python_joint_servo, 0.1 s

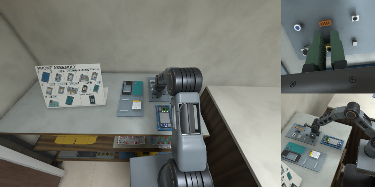R joints 4 43 92 -1 33 3, 599 -36 34, 20 -2 -98, -11 -99 0, 11. Torso joints 513. Base. Head -6 47. Camera 19 158 691, 68 -7 -73, -11 -99 0
arm.servo_j([0.065, 0.749, 1.613, -0.012, 0.573, 0.060])
arm.gripper.move(0.011)
torso.move(0.513)
base.move(0.000, 0.000, 0.000)
head.move(-0.106, 0.819)

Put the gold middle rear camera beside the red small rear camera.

arm.servo_j([0.065, 0.739, 1.616, -0.012, 0.579, 0.060])
arm.gripper.move(0.009)
